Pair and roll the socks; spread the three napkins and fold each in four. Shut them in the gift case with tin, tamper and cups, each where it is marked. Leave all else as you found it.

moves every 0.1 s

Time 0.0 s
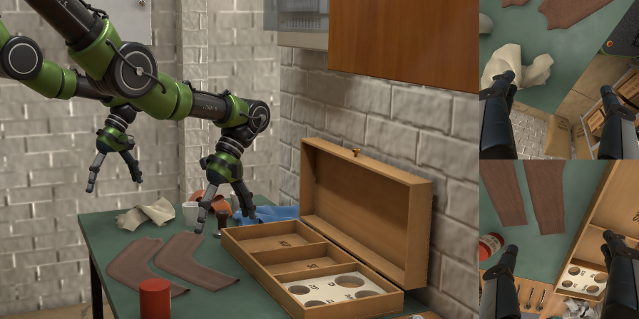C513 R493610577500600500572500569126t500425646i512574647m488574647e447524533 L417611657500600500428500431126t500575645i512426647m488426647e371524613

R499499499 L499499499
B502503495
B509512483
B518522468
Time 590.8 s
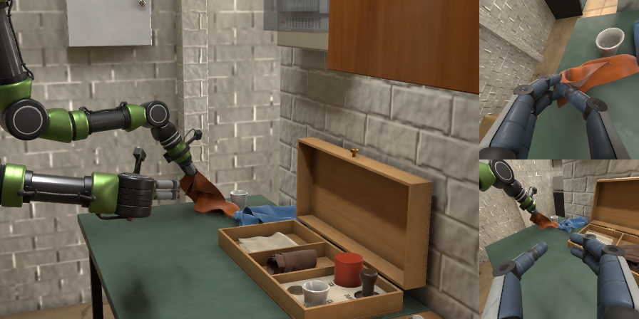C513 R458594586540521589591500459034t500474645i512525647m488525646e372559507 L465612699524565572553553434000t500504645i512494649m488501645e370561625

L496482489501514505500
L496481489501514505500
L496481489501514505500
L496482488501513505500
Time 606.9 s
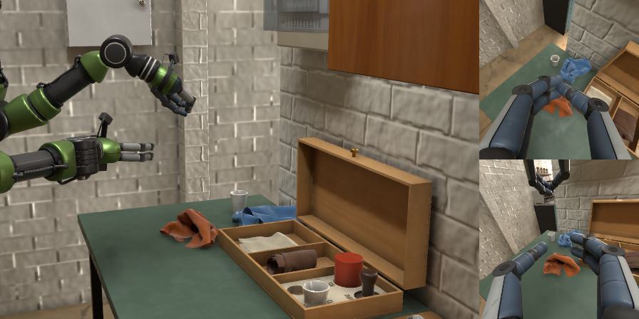C513 R443578610565514575576500435034t500474645i512525647m488525646e379556483 L467559645541567562583500444000t500504643i512496646m488498645e354562617

R504504486499499500500 L499509499496499499500
R506505481499498501500 L498513499495499498500
R509507475499497501500 L498518498493499497500
R511508471499496501500 L497522497492498497500
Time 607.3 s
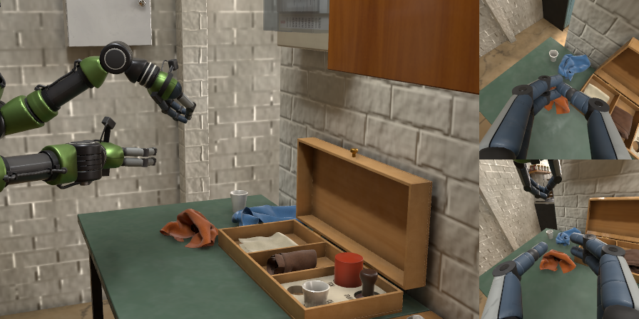C513 R446580603563515576577500437034t500474645i512525647m488525646e373554483 L467564645542570558584495446000t500504643i512497646m488498645e352562616

R511510468499496501500 L497526497490498497500t500501500m500497501
R512510468499496501500 L498528496489497496500
R512511468498496501500 L498532496488497496500
R512511469498495501500 L499534496488497496500
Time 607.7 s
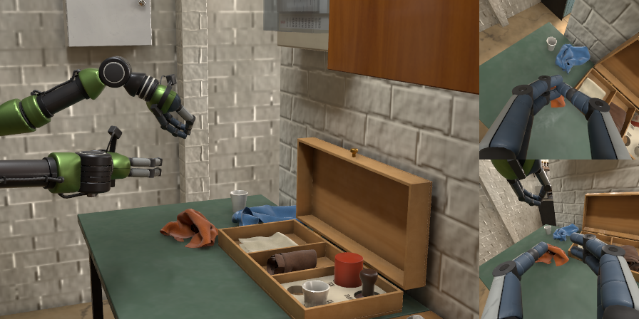C513 R450584593558517579581500441034t500474645i512525647m488525646e363553489 L467574643543575550585485450000t500505643i512497646m488497645e347562616

R510511472499495501500 L499535496488497496500
R509511475499495500500 L499535495487497496500
R508510480499496500500 L500535495487497496500
R507509483499495500500 L500536495487496497500
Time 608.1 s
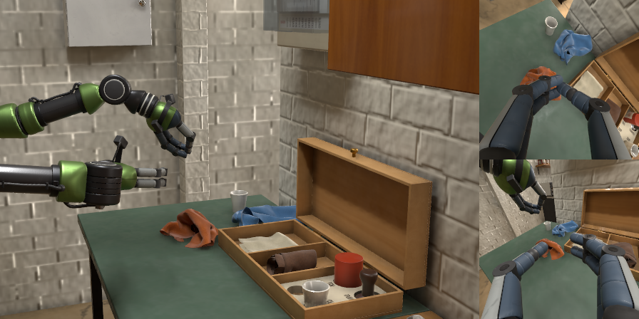C513 R453587584554518582584500446034t500474645i512525647m488525646e360554499 L467587641545580540586474456000t500505643i512497646m488496646e343561615

R506510486499495501500 L500536495487496497500
R506510488499495501500 L501536495487496497500
R506510490499495501500 L501536495487496497500
R506509491499494501500 L502535495486496497500
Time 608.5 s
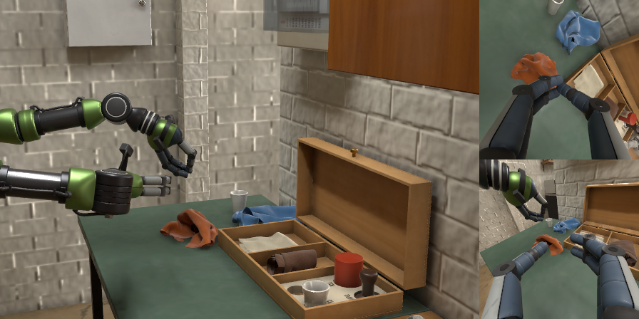C513 R455591581548519585587500451034t500474645i512525647m488525646e362556505 L468599640546584529587465465000t500505643i512497646m488495646e342561614

R505509491499494501500 L502535494486496497500
R504508492499495500500 L502535494485496497500m500501500
R504507494499496500500 L502535494485496497500
R503506495499496500500 L502535493485495498500
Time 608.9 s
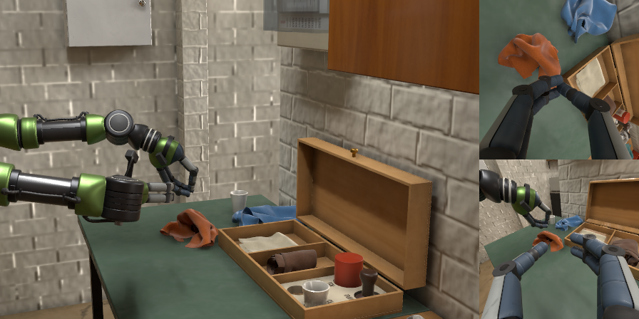C513 R457594578543520588590500456034t500474645i512525647m488525646e366558509 L469611637547587516587457476000t500505643i512497646m488496646e343561614

R502505496 L502535493486495498500t500501500
R502504497500497500500 L502536494486495499500
R501502498 L502536494487496499500
L502535494488496499500
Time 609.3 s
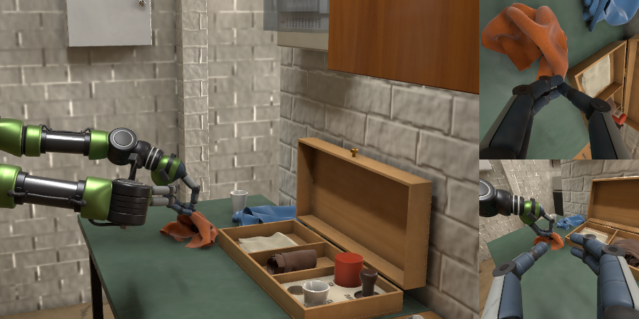C513 R457595577540521589591500459034t500474645i512525647m488525646e369558510 L470624635548588505587453488000t500505643i512497646m488496646e346562614

R500501499 L502535494490497499500
L502535495491497499500
L502531497m500501500
L501527498497499500500
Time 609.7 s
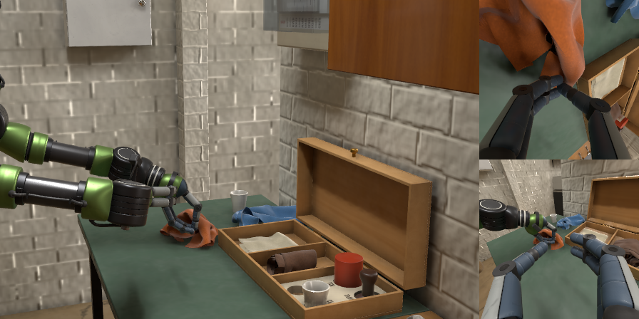C513 R458595577540521589591500459034t500474645i512525647m488525646e369559510 L471635633548587498587451495000t500505643i512497646m488496646e350562615

R499499500 L501521499
L502516500
L501512500
L500509500t500494499i500508499m500507499
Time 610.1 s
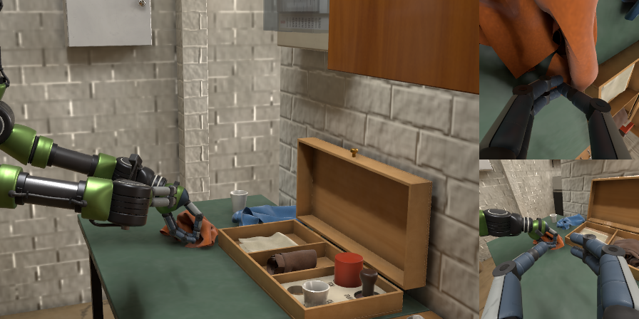C513 R458595577540521589591500459034t500474645i512525647m488525646e369559510 L471641633548588497587452495000t500506643i512498646m488497646e354562616

L499507500t500486494i500514495m500513495
L499505500t500478488i500520490m500519490
L499503500t500478488m500518490
hold
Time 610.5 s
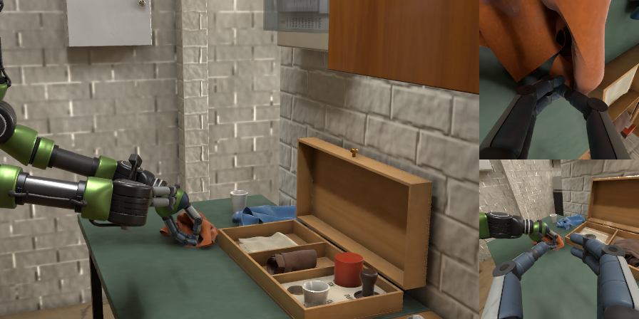C513 R457595577540521589591500459034t500474645i512525647m488525646e369559510 L471643633548588497587452495000t500501643i512501646m488500646e355562616

hold
hold
L496500500500501500500
L493500500t500480489
L488500501500503499500
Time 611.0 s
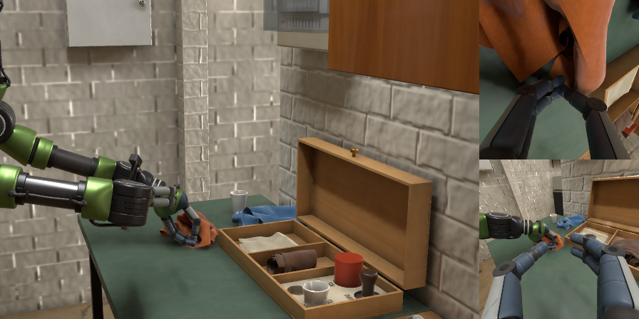C513 R458595577540521589591500459034t500474645i512525647m488525646e369559510 L470643633548588497587452495000t500501643i512501646m488500646e354562616

L484500502500504499500
L479499503500505499500
L476499503500505500500
L474500503500506500500
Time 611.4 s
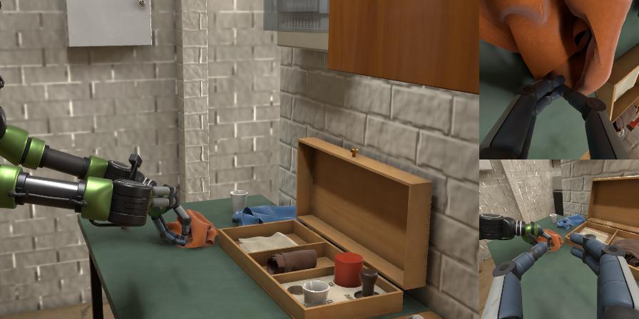C513 R457595577540521589591500459034t500474645i512525647m488525646e369559510 L463643634549587494587451490000t500501643i512501646m488500646e350562614

L474500503500506499500
L473500503500506499500
L473499503500506499500
L473500503500506500500
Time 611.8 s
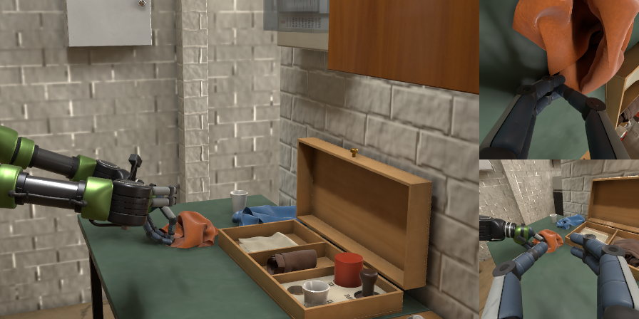C513 R457595577540521589591500459034t500474645i512525647m488525646e369559510 L455643635549587491585450483000t500501643i512501646m488500646e345561611

L474500504500506500500
L474500504500506500500
L474500504500506499500
L473500503500506499500
